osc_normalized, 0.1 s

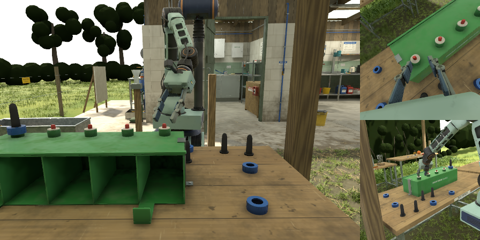R 586 82 195, 70 -21 -68, -29 -96 -1, 53. Base. Camera 1346 255 350, -96 -16 -21, -16 99 -1

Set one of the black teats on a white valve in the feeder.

[-0.139, -0.022, -0.054, -0.006, -0.014, -0.104, 0.24, 0.000, 0.000, 0.000]
